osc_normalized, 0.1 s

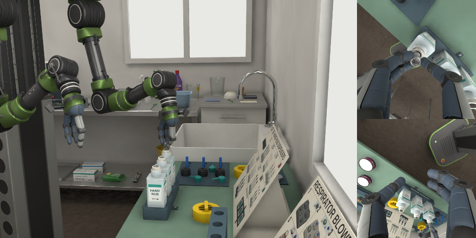R 391 -195 283, 0 0 -100, -91 42 0, 41, tips 0 -30 145, 12 29 147, -12 28 146. L 510 155 207, -22 14 -96, 81 -53 -26, 11, tips 0 15 146, 12 -13 147, -12 -13 147. Base. Camera 1266 -1051 592, -49 85 -20, 87 50 -2

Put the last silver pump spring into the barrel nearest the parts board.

[0.000, 0.000, 0.000, 0.000, 0.000, 0.000, 0.34, 0.000, 0.000, 0.000, 0.000, 0.000, 0.000, 0.000, 0.000, 0.000, 0.010, -0.006, -0.001, 0.000, 0.000, 0.000, 1.00, 0.000, 0.000, 0.000, 0.000, 0.000, 0.000, 0.000, 0.000, 0.000, 0.000, 0.000, 0.000]
